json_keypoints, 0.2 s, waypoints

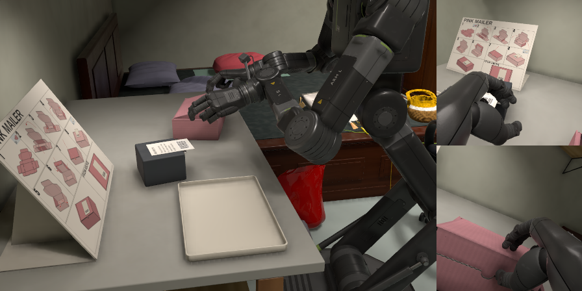R 424 -193 900, 54 14 -83, 84 -14 52, 37, tips 15 20 124, 24 69 125, 7 75 126, -10 42 59, -22 41 54. L 469 42 924, 70 -30 -64, -59 -76 -29, 28, tips 15 -25 125, 24 -68 126, 7 -69 125, -10 -40 66, -22 -39 59. Base. Camera 354 1215 1333, 5 -92 -40, -100 -4 -3
{"right": {"points": [359.5, -210.2, 999.2, 400.3, -188.9, 884.8, 448.1, -197.1, 914.4], "thumb": [15.0, 20.3, 124.2], "index": [24.2, 69.1, 125.2], "middle": [6.7, 75.0, 126.3], "ring": [-9.9, 41.8, 59.3], "little": [-22.0, 40.7, 54.4]}, "left": {"points": [384.4, 77.6, 1001.2, 454.9, 23.8, 916.7, 483.2, 60.3, 930.9], "thumb": [14.9, -25.2, 124.6], "index": [23.9, -68.4, 125.6], "middle": [6.5, -68.7, 125.4], "ring": [-9.8, -40.2, 65.9], "little": [-21.6, -39.4, 59.5]}, "base": [0.0, 0.0, 0.000]}

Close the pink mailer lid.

{"right": {"points": [359.1, -208.5, 990.9, 384.7, -184.9, 870.1, 450.1, -197.9, 904.8], "thumb": [15.0, 9.3, 124.2], "index": [24.2, 84.1, 125.2], "middle": [5.7, 84.0, 125.3], "ring": [-9.9, 39.8, 62.3], "little": [-22.0, 40.7, 56.4]}, "left": {"points": [374.1, 81.7, 998.5, 446.7, 41.8, 908.3, 475.3, 74.4, 929.9], "thumb": [15.1, -25.5, 124.5], "index": [23.9, -68.1, 125.5], "middle": [5.8, -68.4, 125.3], "ring": [-9.8, -40.3, 65.7], "little": [-21.4, -39.5, 59.5]}}
